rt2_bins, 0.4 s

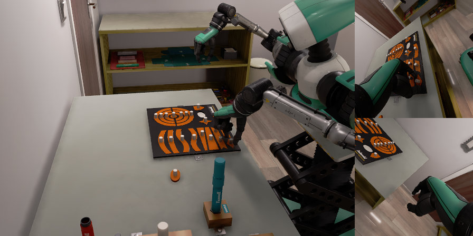R 419 -378 115, 0 0 -100, 96 26 0, 15, tips 15 25 124, 15 68 125, 6 44 74, -9 40 65, -21 39 59. L 442 122 33, 1 2 -100, -32 95 2, 16, tips 15 -25 124, 15 -69 125, 7 -45 71, -10 -41 64, -21 -39 57. Base. Camera 724 905 550, -13 -87 -48, -99 14 0

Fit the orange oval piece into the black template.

0 128 128 128 128 128 128 213 128 128 128 128 128 128 128 128 128 128 128 128 128 128 128 173 157 145 126 128 162 213 128 128 128 128 128 128 127 128 129 128 128 129 128 128 129 128 128 128
